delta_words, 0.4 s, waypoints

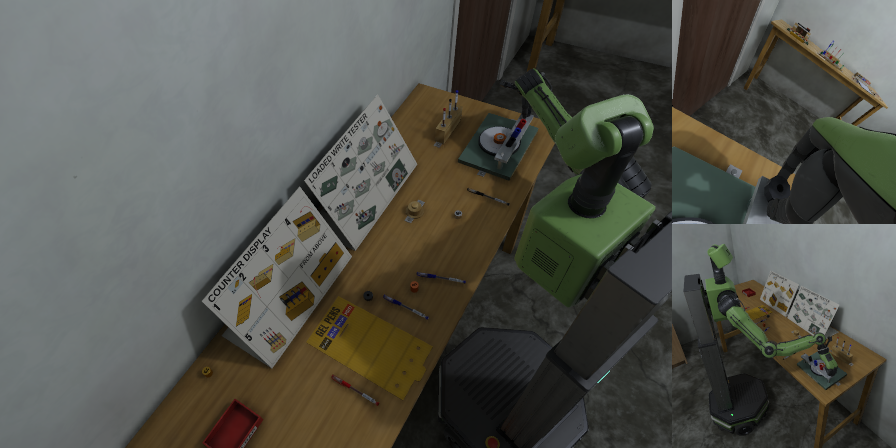R 540 1196 1319, 0 100 0, 64 0 77, 13, tips 15 25 125, 17 62 126, 7 45 69, -10 41 61. Base. Camera 1294, -9 80 59, 99 11 0

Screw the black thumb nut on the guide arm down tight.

R right 0 open 7t495496500i504505500m500500500r500500500 B500500500
